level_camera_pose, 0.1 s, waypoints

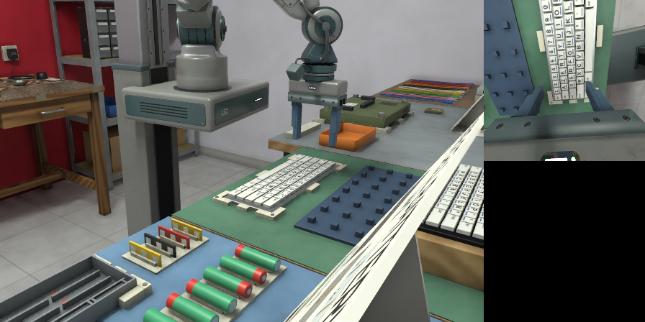R 156 239 835, 1 100 0, -82 1 57, 72. Base. Camera 324, 0 33 94, 100 -1 0
R539560459501600500418501557072 B500500500

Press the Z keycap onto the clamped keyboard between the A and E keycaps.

R532543454501600500418501557110
